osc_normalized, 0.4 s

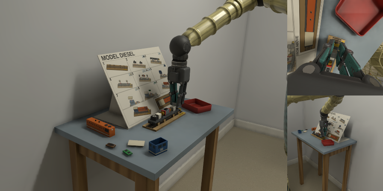R 556 -345 64, -1 0 -100, -98 21 0, 17. Camera 268 616 395, 40 -86 -30, -90 -43 1

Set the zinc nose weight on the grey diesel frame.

[0.000, -0.008, -0.051, 0.000, 0.000, 0.001, 0.82]
